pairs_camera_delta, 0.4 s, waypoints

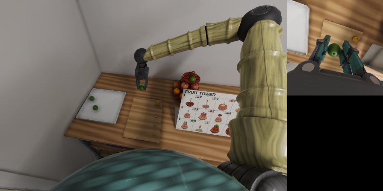R -11 -71 856, 0 65 76, 99 12 -10, 38. Base. Head -13 50. Camera 822, 0 -65 -76

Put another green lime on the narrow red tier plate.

position x=+125 y=-68 z=-5 rotation rx=-0.1 ry=+0.4 rz=-0.2 grip=-4 | base forward=+0 left=+0 turn_left=+0.0
